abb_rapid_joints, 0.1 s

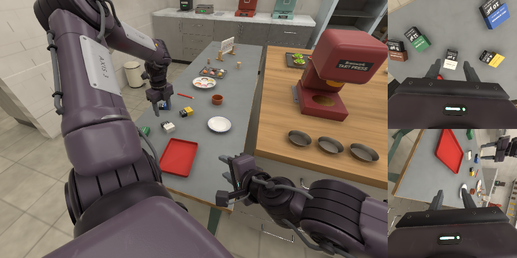R joints 109 3 -111 114 -17 -18 -154, 332 260 140, 15 80 -59, 10 58 81, 45. L joints -10 127 -38 83 -43 42 15, 319 672 95, 0 -1 -100, 98 22 0, 56. Torso joints 690. Camera 101 75 556, 40 61 -68, 84 -55 0
T_ROB_R: MoveAbsJ [108.9,2.7,-110.6,113.7,-17.4,-18.0,-153.7], vmax, fine, tool0;
T_ROB_R: g_MoveTo 44.6;
T_ROB_L: MoveAbsJ [-9.9,127.1,-38.3,83.0,-42.7,42.0,14.5], vmax, fine, tool0;
T_ROB_L: g_MoveTo 56.2;
Set_torso [689.6];

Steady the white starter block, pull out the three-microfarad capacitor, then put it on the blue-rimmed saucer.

T_ROB_R: MoveAbsJ [103.9,1.2,-114.1,111.7,-8.9,-23.3,-159.9], vmax, fine, tool0;
T_ROB_L: MoveAbsJ [-12.3,125.4,-39.1,82.2,-39.1,40.6,8.6], vmax, fine, tool0;
